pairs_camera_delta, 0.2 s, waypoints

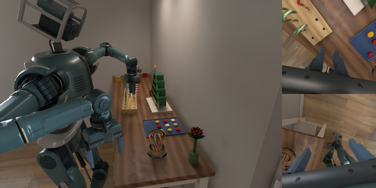R -117 211 619, 3 91 40, -80 26 -54, 96. L -60 -14 1253, 0 92 40, 66 30 -69, 22. Base. Camera 679, -3 -92 -40

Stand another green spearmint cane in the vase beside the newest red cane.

R: position x=+0 y=+0 z=+0 rotation rx=-0.1 ry=+0.0 rz=-0.1 | L: position x=-11 y=-19 z=+49 rotation rx=+0.3 ry=+21.4 rz=+9.8 grip=+1 | base forward=+0 left=+0 turn_left=+0.0
